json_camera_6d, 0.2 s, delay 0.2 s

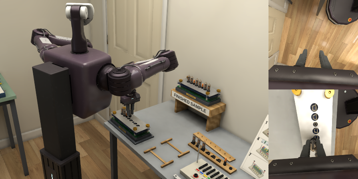R -25 141 1681, -1 91 42, -82 24 -52, 17. L -312 -27 1898, -1 91 42, -63 32 -71, 36. Base. Camera 1741, 1 -91 -42
{"right": {"position": [-0.025, 0.141, 1.681], "rotation": [0.575, 0.350, -0.739, -0.818, 0.236, -0.524], "gripper": 0.017}, "left": {"position": [-0.312, -0.027, 1.898], "rotation": [0.780, 0.272, -0.563, -0.625, 0.321, -0.711], "gripper": 0.036}, "base": [0.000, 0.000, 0.000]}

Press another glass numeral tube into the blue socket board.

{"right": {"position": [-0.030, 0.143, 1.677], "rotation": [0.575, 0.350, -0.739, -0.818, 0.237, -0.524], "gripper": 0.008}, "left": {"position": [-0.313, -0.026, 1.898], "rotation": [0.781, 0.272, -0.563, -0.625, 0.321, -0.711], "gripper": 0.036}, "base": [0.000, 0.000, 0.000]}
